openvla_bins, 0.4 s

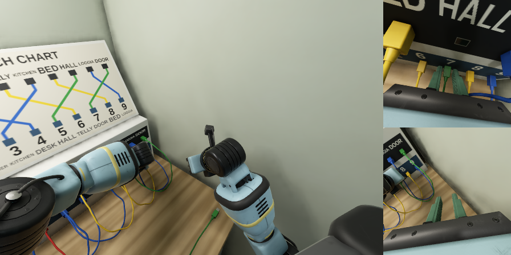R 19 122 567, -28 26 92, 92 -21 34, 25. L -276 174 680, -54 39 75, 60 -44 66, 25. Base. Head -22 34. Camera 604, 0 -83 -56

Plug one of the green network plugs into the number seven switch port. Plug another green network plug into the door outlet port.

128 128 128 128 128 128 58 137 117 112 127 128 127 58 128 128 128 128 128
